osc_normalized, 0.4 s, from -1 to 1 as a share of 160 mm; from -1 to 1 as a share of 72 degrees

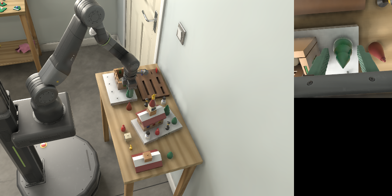R 511 65 60, 0 0 -100, 1 -100 0, 53. Base. Camera 210 -938 1273, 24 59 -77, 95 -30 7

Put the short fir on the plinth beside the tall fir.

[-0.039, -0.176, 0.580, 0.000, -0.001, 0.014, -0.27, 0.000, 0.000, 0.000]
